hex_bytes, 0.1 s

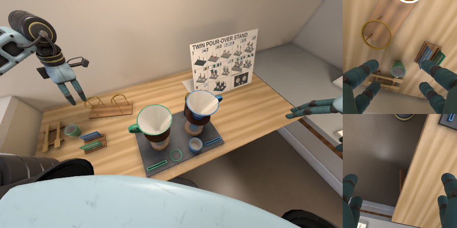R 433 320 158, 0 100 0, -63 0 77, 112, tips 19 -66 131, 19 66 132, -19 66 132, -19 -66 131. L -383 358 319, -13 98 -14, 67 -2 -74, 58, tips 19 37 131, 19 -37 131, -19 -37 131, -19 37 131. Base. Head 12 57. Camera 1341, 0 84 54, 100 0 0

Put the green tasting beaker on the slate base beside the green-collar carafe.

80080080080080080001280080080080080080080080080080080080074D7FB8F37FA7FE7FA7BB800800800800800800800800800800800800800800800800800
